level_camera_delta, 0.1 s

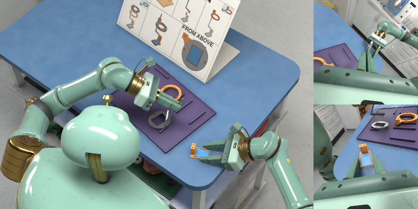R 109 1347 811, -83 50 24, 27 -1 96, 37. L 22 1231 903, 86 45 -24, -12 -27 -96, 3. Base. Camera 1363, -2 80 59, 100 3 0

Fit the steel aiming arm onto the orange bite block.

R500500500500500500489 L507495475504504482497
